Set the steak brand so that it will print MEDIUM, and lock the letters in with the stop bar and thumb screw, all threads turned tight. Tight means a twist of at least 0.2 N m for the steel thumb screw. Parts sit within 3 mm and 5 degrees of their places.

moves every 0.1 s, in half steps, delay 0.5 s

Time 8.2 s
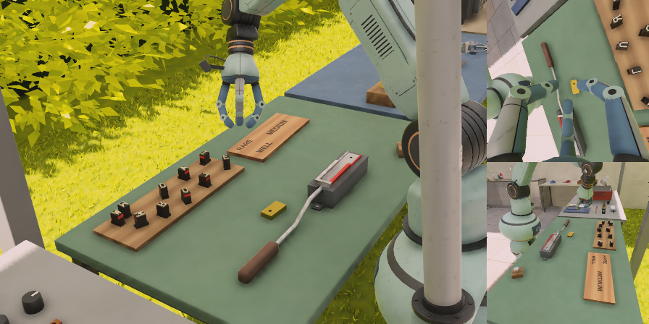C528 R489627541496586449500551586033t500475647i521512647m479512647e542535512

R416554463525500502500
R417554459522500505500
R421552456521500507500
R427548457518500508500
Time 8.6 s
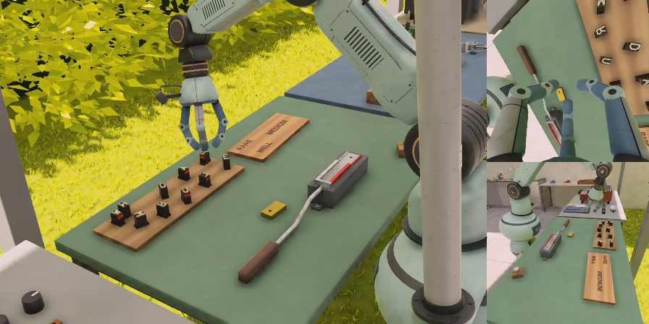C528 R469638536507594468501532595033t500475647i521512647m479512647e528542507

R438540461516500509500
R451532467512500507500
R463524474508500506500
R475518483507500505500
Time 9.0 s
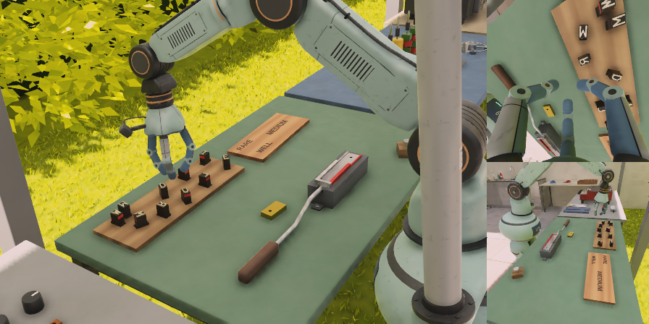C528 R451650528507599485500515599033t500475647i521512647m479512647e516550501

R487510490
hold
hold
hold
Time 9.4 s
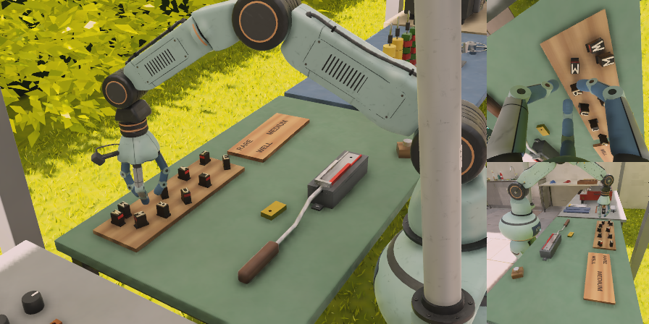C528 R437659519502600497500503600033t500475647i521512647m479512647e509557495

hold
R497512507500498500500
R496526514500496500500
R496532516500496500500
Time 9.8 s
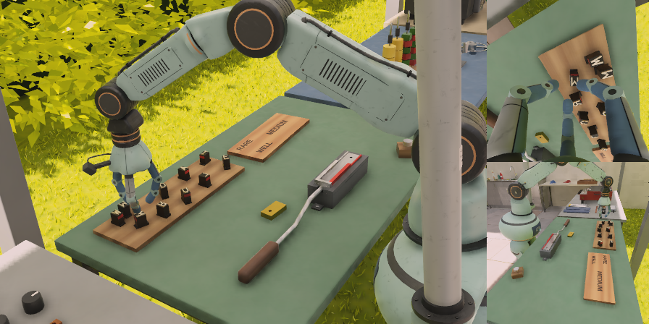C528 R433661517500600500500500600033t500475647i521512647m479512647e507559493

R496532516500496500500
R497532507
R499532502t500506500i495497500m505497500
R500526500
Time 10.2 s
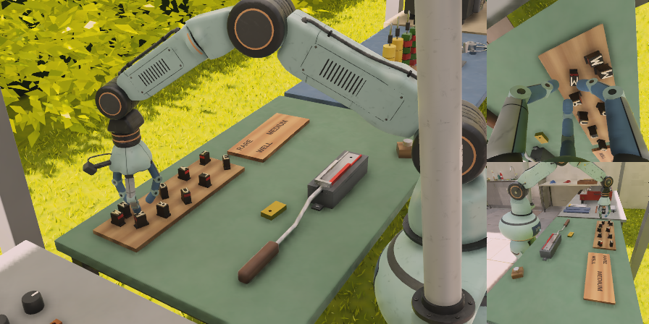C528 R433662517500600500499500600033t500475647i521512647m479512647e507559494

R500518500t500506500i495497500m505497500
Rt500506500i495497500m505497500
Rt500503499i497498499m503498499
Rt500506496i491495495m508495495
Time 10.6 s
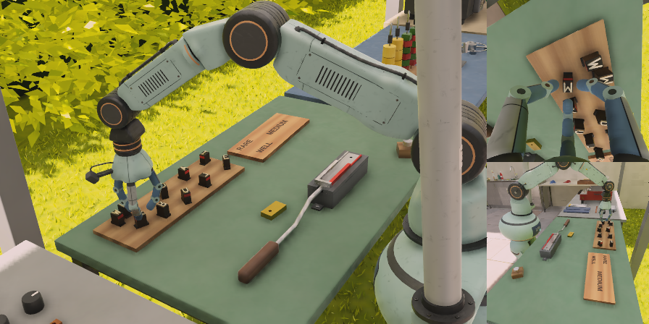C528 R432669520500600500497500600033t500475647i521512647m479512647e505565496

Rt500511494i486491491m514492492
R500496500t500512494i484490491m515492492
R500468500t500510495i488492493m511494494
R506440502499498502500t500508497i491493495m507496496
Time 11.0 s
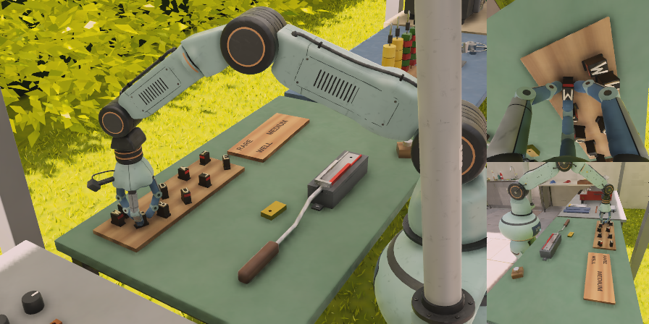C528 R432673520500600500497500600021t500482647i516510647m484509647e504567496

R527422509501486507500
R554422520506476511500t500509496i491492494m508496496
R579434529513468521500t500510495i489491493m510495495
R595454533517464527500t500512494i488490492m511494494
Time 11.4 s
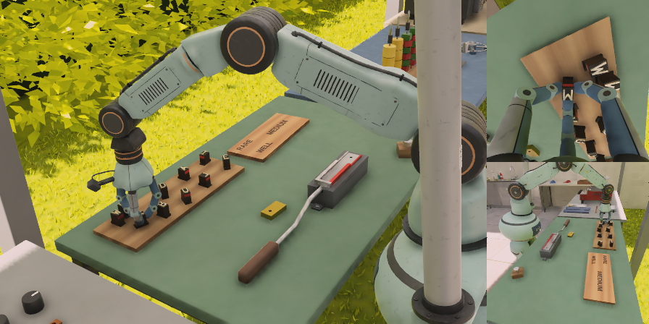C528 R432673520500600500497500600016t500483646i514509646m487507645e504567496

R599468533523462527500i487489492m512493493
R601476533529460525500
R601482533530460517500
R602486536530458510500
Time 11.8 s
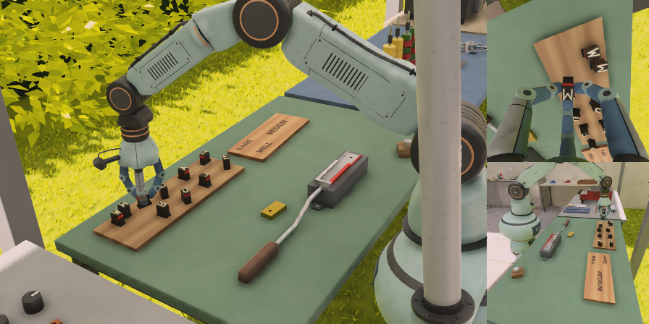C528 R438658523495600502487497599016t500483646i514509646m487507645e512552495

R599490537529458499500
R601490538527456487500
R600492540524456480500t500512494i487488492m511494494
R600494542523456477500
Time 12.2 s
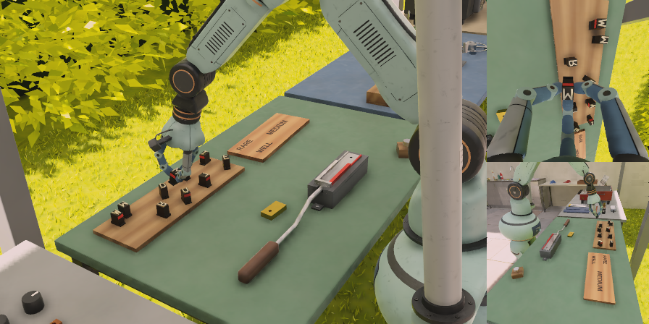C528 R458650531473595515463475590015t500484646i514509646m488507645e533532493

R602496542521454476500
R602498540521454476500
R604500541520454474500
R602502540518456473500
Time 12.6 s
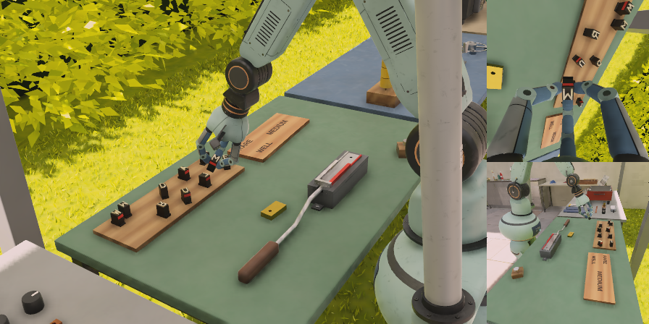C528 R480647539465590525438458566015t500484646i514509646m488507645e547523491

R602504542510456470500
R600506542501458466500
R599508543489458463500i487488491m509494495
R597512543480460464500
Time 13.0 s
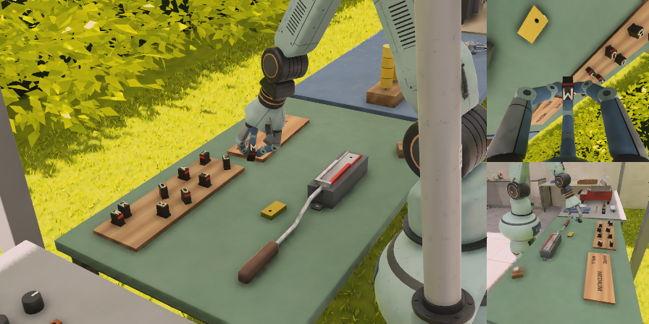C528 R502646548471591529414461534015t500484646i514508646m488507645e556520491

R596514544473462465500
R594516544469464470500
R591522542471466477500
R582528536476470484500
